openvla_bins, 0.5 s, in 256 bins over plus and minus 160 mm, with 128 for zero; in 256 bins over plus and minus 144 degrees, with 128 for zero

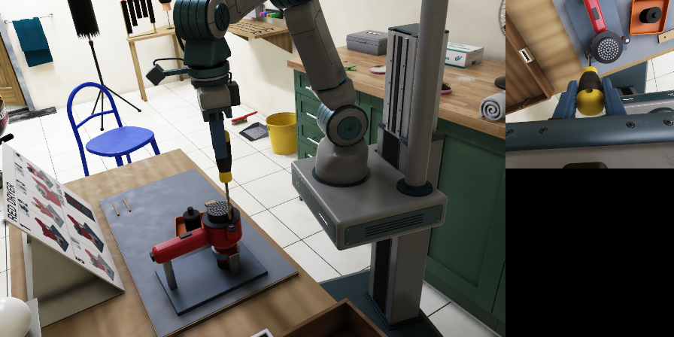R -60 -39 744, 8 87 48, -21 -46 86, 31. Base. Camera 647, -9 -87 -48

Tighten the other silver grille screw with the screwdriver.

129 131 130 132 167 149 50 128 128 128
